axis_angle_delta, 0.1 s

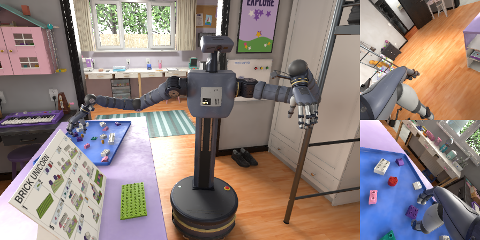R 184 -818 57, -1 1 -100, 58 -81 -1, 49, tips 15 15 124, 24 79 125, 6 79 125, -10 40 66, -21 39 59. L 526 309 303, 0 0 -100, -100 0 0, 96, tips 15 12 123, 21 -106 124, 4 -106 125, -13 -107 122, -28 -104 102. Base. Camera 1350 -124 614, -93 -5 -36, -5 100 0

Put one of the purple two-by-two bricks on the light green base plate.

right position: 0.0 0.0 -0.3; rotation: -0.82 -0.56 -0.13 0.2; gripper: 5.0; thumb: 0.0 -0.1 0.0; index: 0.0 0.0 0.0; middle: 0.0 0.0 0.0; ring: 0.0 0.0 0.1; little: -0.1 0.0 0.0
left position: 0.0 0.0 0.0
base: 0.0 0.0 0.0
